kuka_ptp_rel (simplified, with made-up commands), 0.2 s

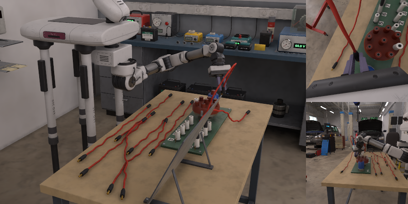R joints -79 92 68 99 66 82 33, 738 150 975, 32 -46 -83, -83 -55 -2, 15. Torso joints 519. Base. Camera 1122 -1614 1566, -38 86 -35, 91 41 0

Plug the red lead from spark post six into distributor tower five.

PTP_REL {A1 -2.55, A2 -1.48, A3 -0.41, A4 7.91, A5 3.34, A6 -8.12, A7 -10.09}
GRIP(0.0)
